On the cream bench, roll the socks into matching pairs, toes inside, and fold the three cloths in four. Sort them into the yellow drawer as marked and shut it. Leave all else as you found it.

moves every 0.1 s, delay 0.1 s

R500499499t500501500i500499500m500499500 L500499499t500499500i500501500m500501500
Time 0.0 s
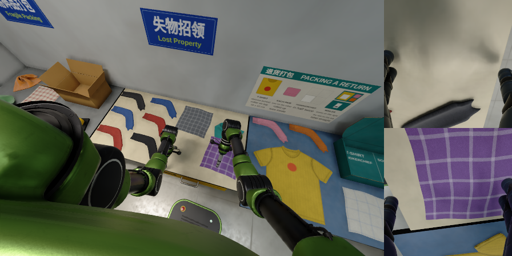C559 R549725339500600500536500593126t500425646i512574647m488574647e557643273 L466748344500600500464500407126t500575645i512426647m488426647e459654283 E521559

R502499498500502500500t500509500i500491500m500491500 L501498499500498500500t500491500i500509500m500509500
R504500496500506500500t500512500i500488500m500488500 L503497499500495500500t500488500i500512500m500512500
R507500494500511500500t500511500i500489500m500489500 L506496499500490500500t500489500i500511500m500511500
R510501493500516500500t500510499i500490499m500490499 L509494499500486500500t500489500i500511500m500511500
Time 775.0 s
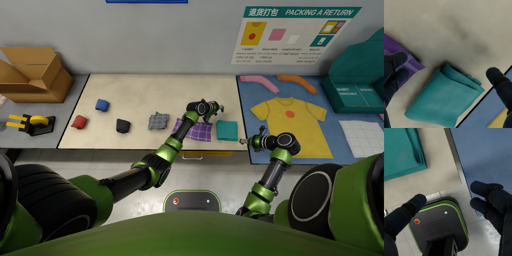C562 R581694327500596528596507474055t500464645i512536647m488536647e551654235 L539701378528594518580467550100t500559646i512442647m488442647e468646283 E500562

L501484502498500503500
L500485501
L500487501499500502500
L500490501499500502500
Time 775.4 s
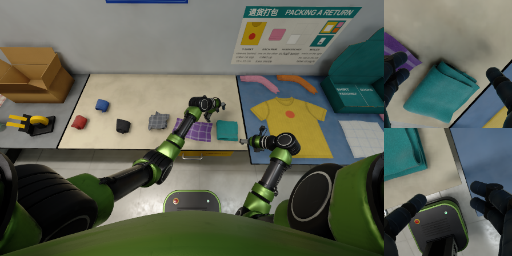C562 R581694327500596528596507474055t500464645i512536647m488536647e551654235 L540696379525596516581471550100t500559646i512442647m488442647e469644286 E500562

L500493501
hold
hold
hold
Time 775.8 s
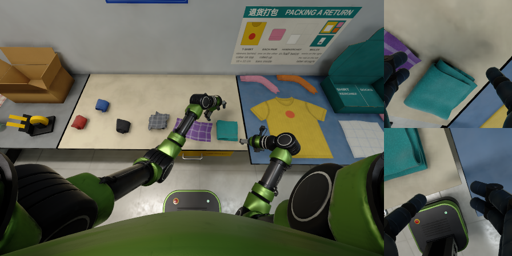C562 R581694327500596528596508474055t500464645i512536647m488536647e551654235 L540693379523596515582473551100t500559646i512442647m488442647e470644287 E500562

hold
hold
L498499499
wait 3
L498501496500503501500t500496500i500503500m500504500
L496502493499506502500t500488500i500511500m500512500
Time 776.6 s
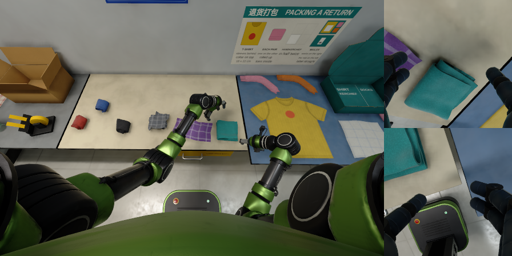C562 R581694327500596528596507474055t500464645i512536647m488536647e551654235 L540693379523596515582473551100t500559646i512442647m488442647e470644286 E500562

L493504488499511505500i500511500m500512500
L491505485499514506500t500488500i500511500m500512500
L489507483499516507500t500488500i500511500m500512500
L489507482498517508500t500488500i500511500m500512500
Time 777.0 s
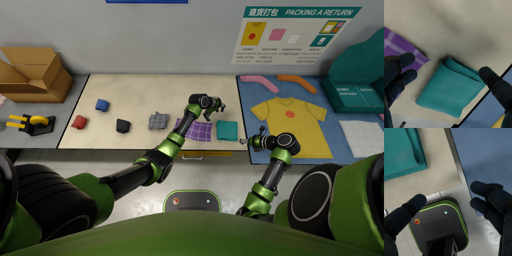C562 R581694327500596528596507474055t500464645i512536647m488536647e551654235 L538695376520597512588477541077t500547646i512452647m488454646e469644286 E500562

L489507482498518508500t500488500i500512500m500512500
L490507482498518508500t500494500i500512500m500510500
L490508483498517508500t500495500i500505500m500505500
L490508482498517508500t500496500i500505500m500504500
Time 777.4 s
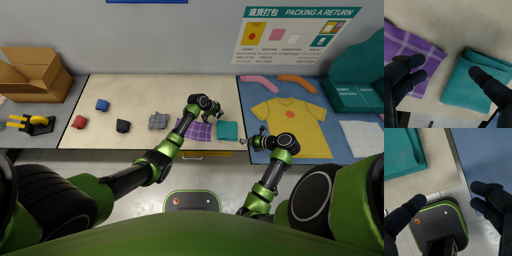C562 R581694327500596528596507474055t500464645i512536647m488536647e551654235 L534697370512599507597487522051t500534646i512465647m488467647e469644286 E500562

L489507482498517508500t500496499i500502499
L489507482498517507500t500491498i500507499m500507499
L489507482498517508500t500497499i500503499m500502499
L490507483498517507500t500501500i500501500m500499500
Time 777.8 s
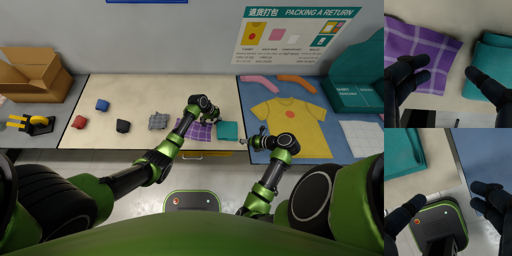C562 R581694327500596528596507474055t500464645i512536647m488536647e551654235 L530700364504600503600496502041t500529645i512470646m488471646e469644286 E500562

L491506485499514507500t500504501
L493504488499511505500m500498501
hold
L498501496499503501500
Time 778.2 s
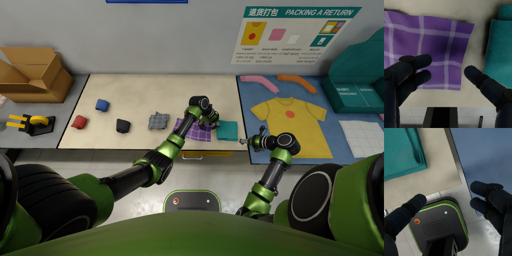C562 R581694327500596528596507474055t500464645i512536647m488536647e551654235 L527703359496600502599504484041t500530645i512472646m488471646e469644285 E500562

hold
hold
L499499500
hold
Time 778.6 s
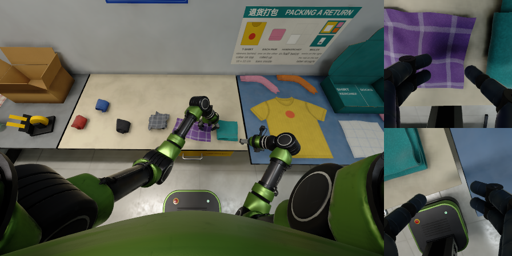C562 R581694327500596528596507474055t500464645i512536647m488536647e551654235 L527703358495600501598505481042t500530645i512472646m488471647e469644285 E500562

hold
L496504498
L493509497500499499500
L491514496
L491515496500498499500
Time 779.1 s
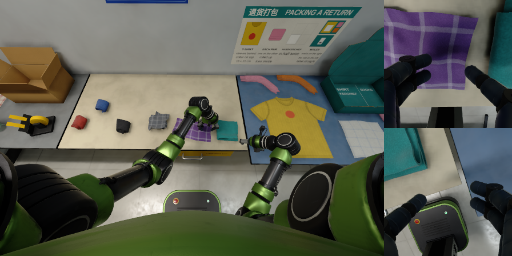C562 R581694327500596528596508474055t500464645i512536647m488536647e551654235 L526705358495600501598505481042t500530645i512472646m488471647e469645285 E500562

L493516497500499499500
L496515498
L498510498
L499505499
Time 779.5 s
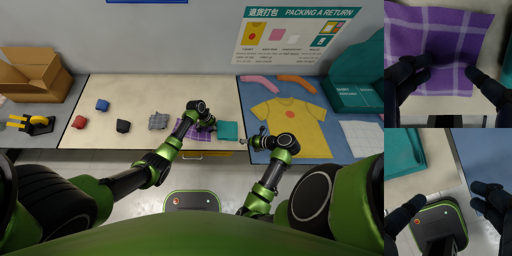C562 R581694327500596528596507474055t500464645i512536647m488536647e551654235 L523710357496600500598504483042t500530645i512472646m488471647e467646284 E500562

hold
L499500499
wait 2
L499501499
L499502499
hold
L499502499
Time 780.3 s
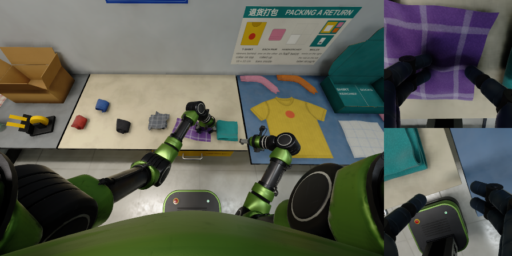C562 R581694327500596528596507474055t500464645i512536647m488536647e551654236 L523712357497600501598503483042t500530645i512472646m488471647e467646284 E500562

Lt500500501
L499503499
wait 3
Lt500495500i500504500m500505500
hold
Li500504500m500505500
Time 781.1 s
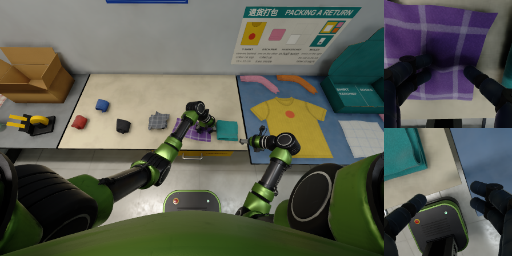C562 R581694327500596528596507474055t500464645i512536647m488536647e551654236 L524712357497600501598503482038t500528645i512473646m488473647e467646284 E500562

L498502499t500495500i500504500m500506500
Li500504501m500505500
Lt500496501i500504501m500505500
L498503499t500496500i500504500m500506499
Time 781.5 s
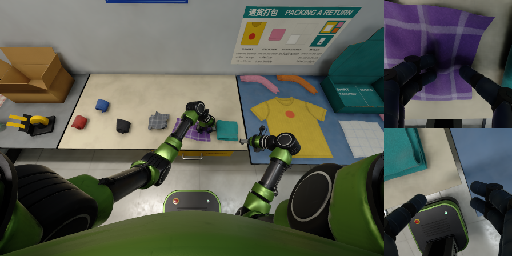C562 R581694327500596528596507474055t500464645i512536647m488536647e551654236 L524712357497600501598503483027t500522645i512477647m488479647e467646284 E500562

Lt500496501i500506500m500506500
Lt500496500i500506500m500505500
Lt500496500i500505500m500505500
L498502498t500496501i500506500m500505500
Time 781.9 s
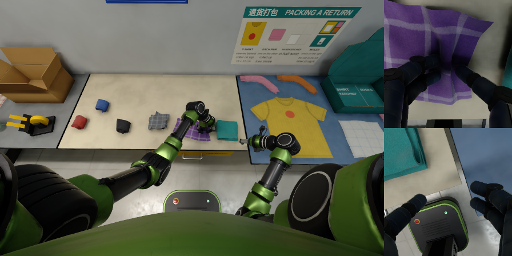C562 R581694327500596528596508474055t500464645i512536647m488536647e551654236 L524712357497600501598503483016t500517645i512483647m488485647e467645284 E500562

Lt500496501i500506500m500505500
Lt500497501i500506500m500505500
L499503499t500496500i500506499m500505500
Lt500495500i500506499m500505500
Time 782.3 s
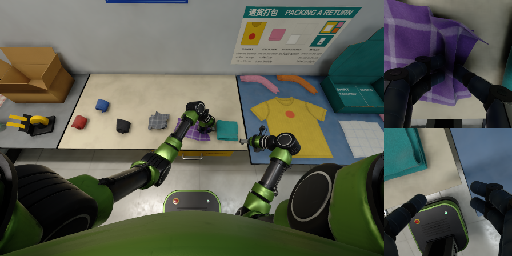C562 R581694327500596528596507474055t500464645i512536647m488536647e551654236 L523712357497600501598503483005t500512645i512489647m488490647e467646284 E500562

Li500506500m500505500
Lt500501501m500506500
Lt500501500i500506499m500507499
Li500503499m500507499
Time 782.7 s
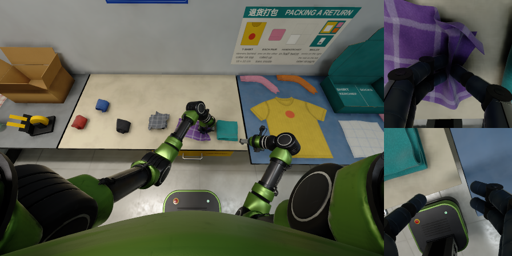C562 R581694327500596528596507474055t500464645i512536647m488536647e551655236 L524712357497600501598503483001t500511646i512492648m488493648e467645284 E500562

L499503498t500493497i500506497m500506497
Lt500487495i500510495m500509495
Lt500483492i500513493m500512493
L499502498i500513494
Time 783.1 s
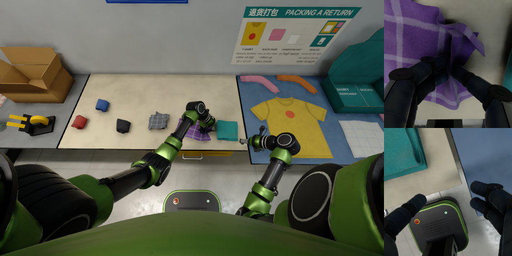C562 R581694327500596528596507474055t500464645i512536647m488536647e551654236 L524712357497600501598503483000t500511645i512494647m488494647e467645284 E500562

Lt500484493
hold
hold
L499503499
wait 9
L498502498
hold
hold
L499503499
hold
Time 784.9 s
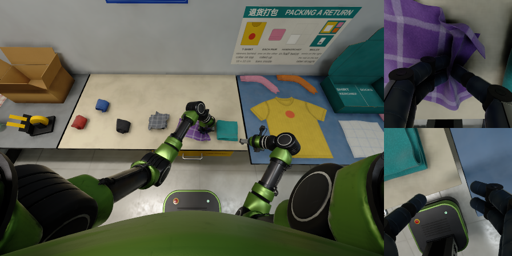C562 R581694327500596528596507474055t500464645i512536647m488536647e551654236 L523712357497600501598503483000t500511645i512494647m488494647e467646284 E500562

hold
hold
L498499499500501499500
L496495499500501497500
L494489499499502495500
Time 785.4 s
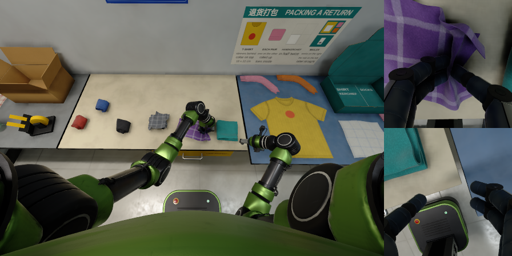C562 R581694327500596528596507474055t500464645i512536647m488536647e551654236 L523712357497600501598503482000t500511645i512494647m488494647e467645284 E500562

L493483500499503493500
L492480500498503492500
L490480501498503490500
L488482502498502489500
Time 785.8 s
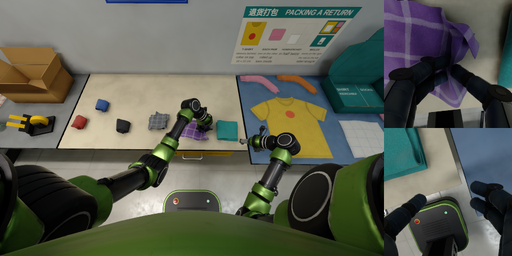C562 R581694327500596528596508474055t500464645i512536647m488536647e551654235 L521706357506600499598494479000t500511645i512494647m488494647e465646283 E500562

L486483503498501488500
L484485503497500487500
L482486504497500486500
L480489504496500485500
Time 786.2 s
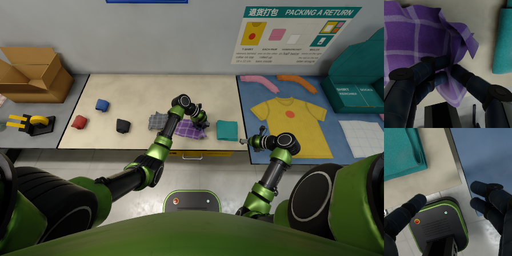C562 R581694327500596528596508474055t500464645i512536647m488536647e551654235 L517700358521598496595479478000t500511645i512494647m488494647e461647283 E500562

L480492504496500484500
L479495504496500484500
L478497505496500484500
L478499505497500484500
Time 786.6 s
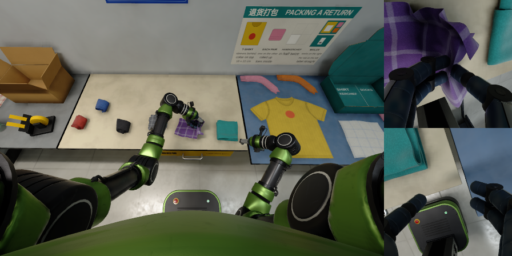C562 R581694327500596528596507474055t500464645i512536647m488536647e551654235 L510698360539592491589460480000t500511645i512494646m488494647e456648283 E500562

L478501505497500485500
L478504505497500485500
L478505505497500485500
L479508505497500486500
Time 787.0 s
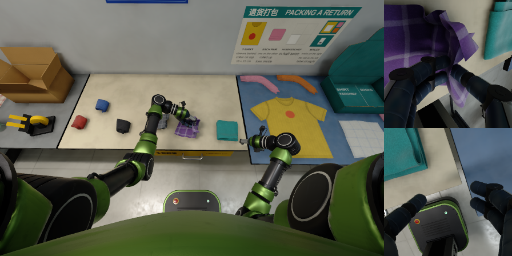C562 R581694327500596528596507474055t500464645i512536647m488536647e551654235 L503698362556582488580443482000t500511645i512494646m488494647e451647287 E500562

L480510504496500486500
L481511504497500487500
L482511503497500488500
L485510503498500491500
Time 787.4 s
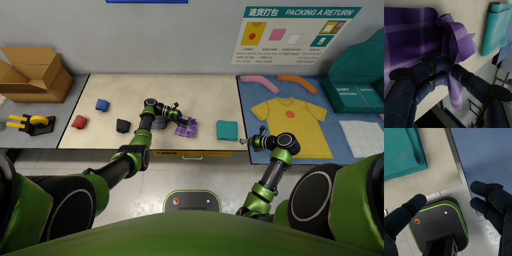C562 R581694327500596528596507474055t500464645i512536647m488536647e551654235 L496702364569571485569429484000t500511645i512495646m488494647e447643294 E500562

L489507502499500493500
L494504500
hold
hold
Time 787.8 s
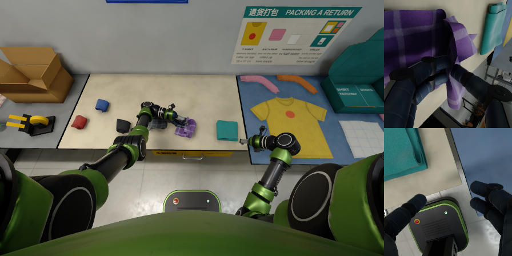C562 R581694327500596528596507474055t500464645i512536647m488536647e551654235 L493704364574565484563424486000t500511645i512495646m488494647e445638301 E500562

L500499499500500500500
hold
hold
Li500511495
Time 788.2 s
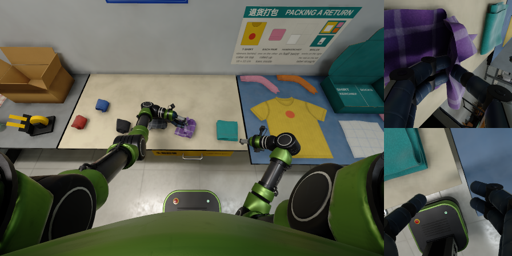C562 R581694327500596528596507474055t500464645i512536647m488536647e551654235 L493704364574565484563424486000t500510645i512495646m488494647e445638302 E500562

Lt500492496i500504497m500505497
L500498499t500506499i500490499m500491499
Lt500516500i500480500m500481500
Lt500518501i500479501m500479501
Lt500513501i500485501m500485501
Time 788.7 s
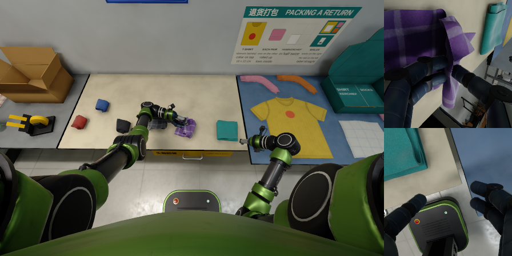C562 R581694327500596528596507474055t500464645i512536647m488536647e551654235 L493704365574565484563424486009t500515644i512488645m488488646e445638302 E500562

Li500494500
Lt500501500m500498500
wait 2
L500498499
hold
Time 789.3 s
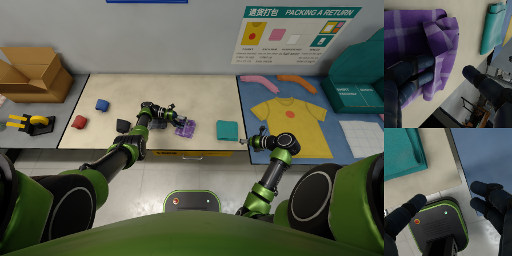C562 R581694327500596528596507474055t500464645i512536647m488536647e551654235 L493704365574565484563424486036t500527645i512474646m488474647e445638302 E500562

L500497499
hold
hold
L500498498
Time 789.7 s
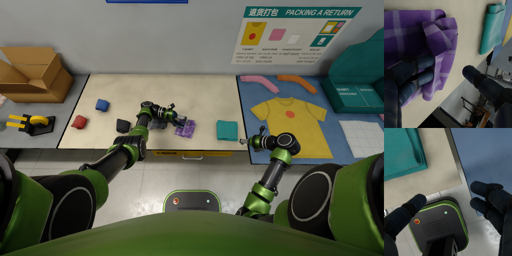C562 R581694327500596528596507474055t500464645i512536647m488536647e551654235 L493703365574565484563424486036t500527645i512474646m488474647e445638301 E500562

hold
hold
hold
hold
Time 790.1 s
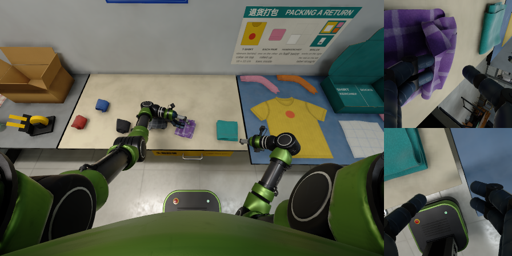C562 R581694327500596528596507474055t500464645i512536647m488536647e551654235 L493703364574565484563424486036t500527645i512474646m488474647e445638301 E500562

hold
L500499499
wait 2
L497497500
L493496501500500501500
L488495502500500502500
L484494503501500503500
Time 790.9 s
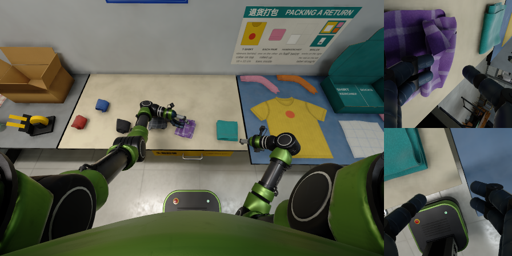C562 R581694327500596528596507474055t500464645i512536647m488536647e551654235 L492702365574565484564424486036t500527645i512474646m488474647e444638301 E500562

L481492503501500503500
L480491503501500504500
L481490503501500506500
L483489504502499508500
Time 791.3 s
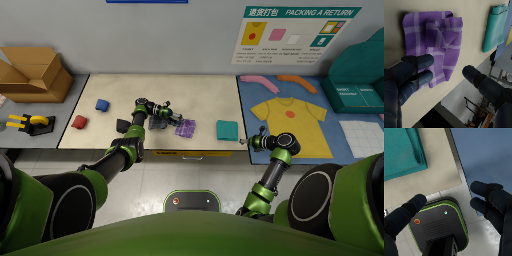C562 R581694327500596528596507474055t500464645i512536647m488536647e551654235 L485700366571568484567427485036t500527645i512474646m488474647e442639300 E500562

L483488504502498509500
L483487503502498509500
L483487502501497509500
L483487502502497509500
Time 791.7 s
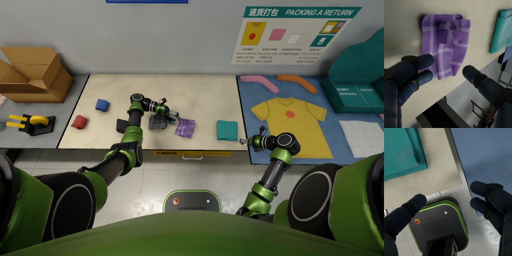C562 R581694327500596528596507474055t500464645i512536647m488536647e551654235 L479696368564576487575435485036t500527645i512474646m488474647e441641296 E500562

L483488500501496510500
L482488500501496511500
L482489499501496511500
L482489499501496511500
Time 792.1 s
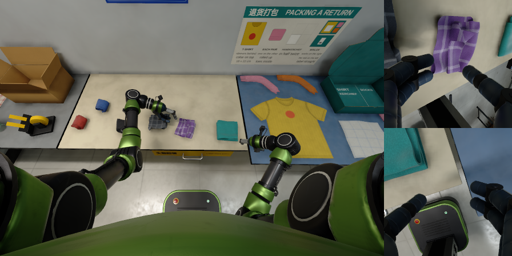C562 R581694327500596528596507474055t500464645i512536647m488536647e551654235 L472692369554584491583445488036t500527645i512474646m488474647e441644291 E500562

L483489499501495511500
L483489499501495511500
L483488499501495511500
L482488499501495511500
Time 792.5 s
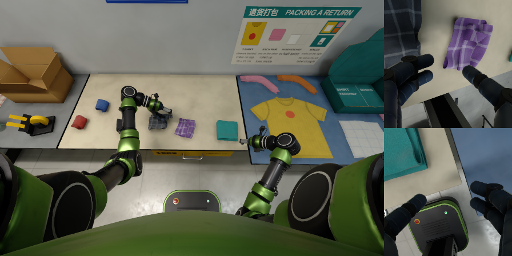C562 R581694327500596528596507474055t500464645i512536647m488536647e551654235 L466689369543590495590457492036t500527645i512474646m488474647e441646288 E500562

L482489499501495511500
L483490499501496511500
L485491499501496509500
L489492499501497507500
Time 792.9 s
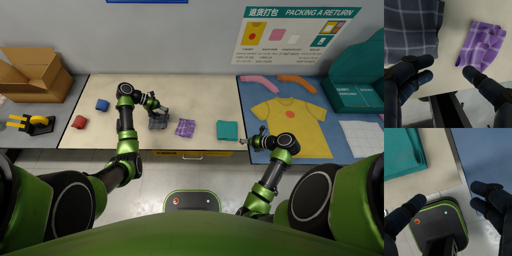C562 R581694327500596528596507474055t500464645i512536647m488536647e551654235 L459685369531595499595469497036t500527645i512474646m488474647e441647286 E500562

L493495499
hold
L499499499500500501500
hold
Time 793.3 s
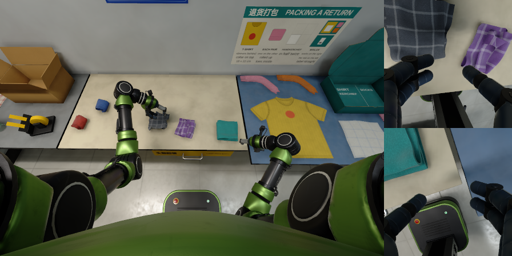C562 R581694327500596528596507474055t500464645i512536647m488536647e551654235 L457684369526597500596474499036t500527645i512474646m488474647e441647285 E500562

hold
L507501498500501503500t500504500i500495500m500496500
L513503497501501507500t500513500i500487500m500487500
L522506496501502512500t500521500i500479500m500479500
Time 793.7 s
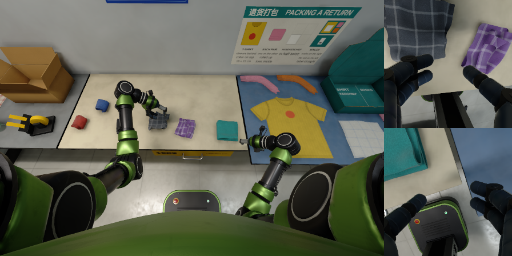C562 R581694327500596528596507474055t500464645i512536647m488536647e551654235 L458684369524597500597476498040t500529645i512472646m488472647e441647285 E500562

L529508496501503515500t500526500i500474500m500474500
L534510496501503517500t500521500i500478500m500479500
L535510496502504518500
L535510495502503518500m500494499
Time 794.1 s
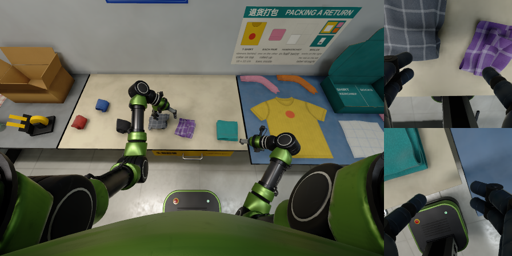C562 R581694327500596528596507474055t500464645i512536647m488536647e551654235 L467688368506600500600494495093t500556646i512446647m488446647e446648284 E500562

L535510495502503518500
L534510495502503518500
L534510495502504518500
L534511495501504518500
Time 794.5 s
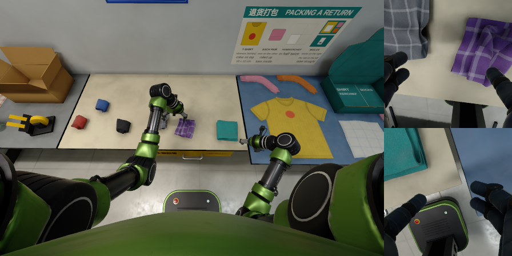C562 R581694327500596528596507474055t500464645i512536647m488536647e551654235 L479691367483599503598517491099t500559646i512442647m488442647e454648283 E500562

L532512495501503518500
L523519496501502515500
L514524498502501512500
L505524499501501508500
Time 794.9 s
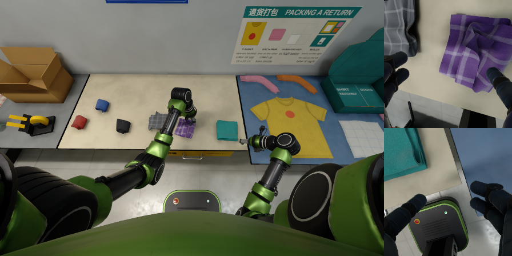C562 R581694327500596528596507474055t500464645i512536647m488536647e551654235 L489697365463593505592537488099t500559646i512442647m488442646e461646284 E500562

L500520500501501505500
L498512499
hold
hold
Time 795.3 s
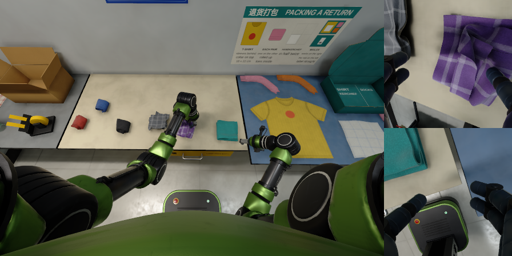C562 R581694327500596528596507474055t500464645i512536647m488536647e551654235 L489703366458590506590543488099t500559646i512442647m488442646e464646285 E500562

L499500499
hold
hold
L497500500
L495501500
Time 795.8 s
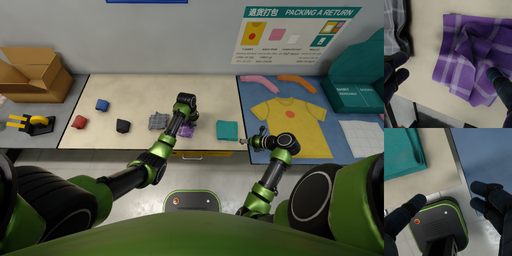C562 R581694327500596528596507474055t500464645i512536647m488536647e551654235 L489704366458590506590543488099t500559646i512442647m488442646e463646285 E500562

L492502501
L489502502
L487502502
L487501502
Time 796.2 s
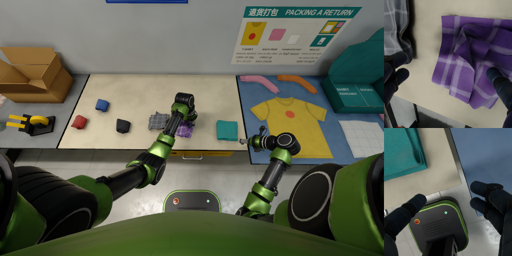C562 R581694327500596528596507474055t500464645i512536647m488536647e551654235 L486704366458590506590543488100t500559646i512442647m488442646e463646285 E500562

L487500502
L486499502
L486498502
L487498501
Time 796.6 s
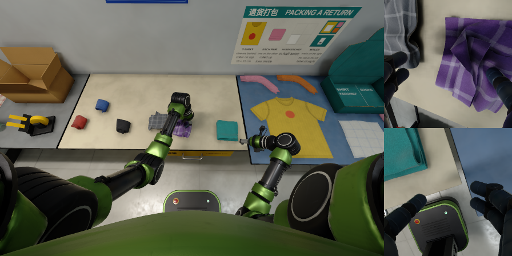C562 R581694327500596528596507474055t500464645i512536647m488536647e551654235 L482705367458590506590543488100t500559646i512442647m488442646e461646285 E500562

L487498502500500499500
L486497502
L486496502500500498500
L487496502500500498500
